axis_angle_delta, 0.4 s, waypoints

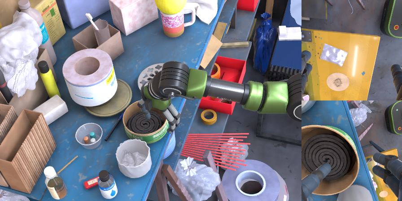R 849 -82 1336, 0 0 -100, -97 24 0, 69, tips 0 -44 146, 12 43 147, -12 42 147. L 601 221 944, 0 0 -100, -100 0 0, 126, tips 0 75 145, 12 -74 147, -12 -74 147. Camera 440 752 2527, 30 -58 -76, -94 -34 -11

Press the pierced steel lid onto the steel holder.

right position: -3.4 -1.1 5.2; rotation: -0.05 0.14 -0.99 0.5; gripper: 7.5; thumb: 0.0 -0.3 0.0; index: 0.0 0.2 0.0; middle: 0.0 0.4 0.0
left position: -0.1 0.0 0.0
